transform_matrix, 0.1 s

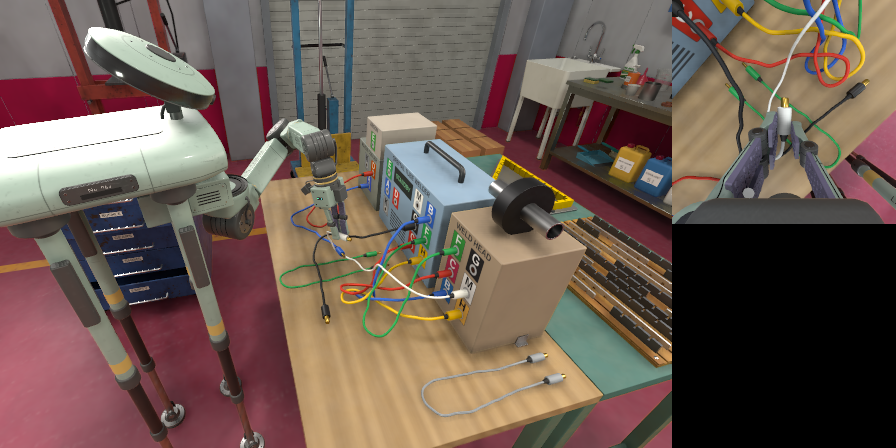R 474 -190 965, 12 -22 -97, -88 -47 0, 17. Base. Camera 63 -882 1549, 41 71 -57, 86 -50 0
matrix: 0.458 -0.881 0.116 0.474 -0.854 -0.472 -0.219 -0.190 0.248 0.001 -0.969 0.965; gripper: 0.017
base: 0.000 0.000 0.000

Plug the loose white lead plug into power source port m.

matrix: 0.671 -0.723 0.163 0.520 -0.702 -0.691 -0.175 -0.208 0.239 0.003 -0.971 0.993; gripper: 0.000
